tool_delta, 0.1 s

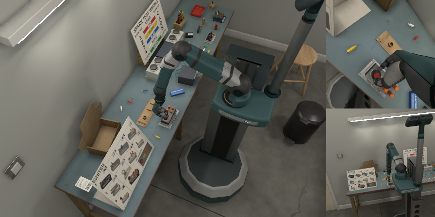R 2 1539 1014, 57 80 -21, -75 60 28, 14, tips 12 27 124, 16 66 125, 6 45 64. Base. Camera 1614, 0 82 57, 100 0 0

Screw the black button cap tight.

R498499502500533543486t506510498i500495499m500500499 B500500500
